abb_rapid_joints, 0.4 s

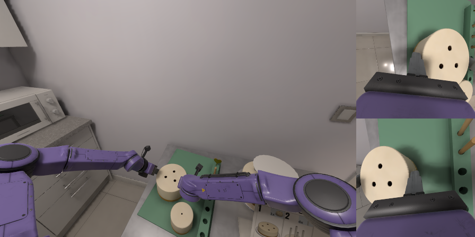R joints 103 -2 56 91 48 58 97, 529 103 93, 53 17 -83, 1 -98 -20, 0. L joints 125 61 27 109 83 25 26, 552 289 95, 47 -30 -83, -23 -95 21, 0. Torso joints 758. Base. Camera 142 30 718, 82 26 -51, 31 -95 0
T_ROB_R: MoveAbsJ [103.4,-1.5,56.4,90.9,47.8,58.1,97.1], vmax, fine, tool0;
T_ROB_R: g_MoveTo 0.0;
T_ROB_L: MoveAbsJ [124.6,60.7,27.0,109.0,83.3,24.7,26.3], vmax, fine, tool0;
T_ROB_L: g_MoveTo 0.0;
Set_torso [758.0];
Set_base [0.0,0.0,0.0];

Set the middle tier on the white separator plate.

T_ROB_R: MoveAbsJ [108.5,5.2,58.2,95.2,52.0,56.1,91.6], vmax, fine, tool0;
T_ROB_L: MoveAbsJ [128.7,57.2,29.4,111.4,82.0,28.3,32.7], vmax, fine, tool0;
Set_base [-0.1,0.0,0.0];
